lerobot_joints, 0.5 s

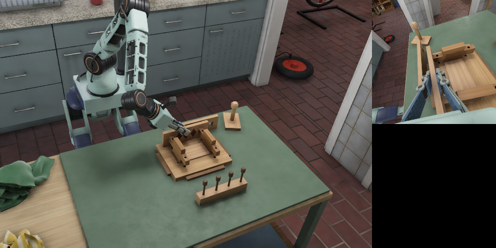R joints -34 32 -44 109 70 78 46, 484 195 90, -2 72 -70, 100 1 -1, 13. Torso joints 219. Base. Camera 1457 -332 1017, -68 37 -63, 44 90 6
{"j1.pos": -33.7, "j2.pos": 32.0, "j3.pos": -43.6, "j4.pos": 109.1, "j5.pos": 69.8, "j6.pos": 78.0, "j7.pos": 45.8, "grip.pos": 10, "t1.pos": 219.2, "forward.pos": 0.0, "left.pos": 0.0, "turn_left.pos": 0.0}

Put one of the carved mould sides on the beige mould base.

{"j1.pos": -33.2, "j2.pos": 32.9, "j3.pos": -43.3, "j4.pos": 107.5, "j5.pos": 70.0, "j6.pos": 78.3, "j7.pos": 46.4, "grip.pos": 5, "t1.pos": 219.2, "forward.pos": 0.0, "left.pos": 0.1, "turn_left.pos": 0.0}
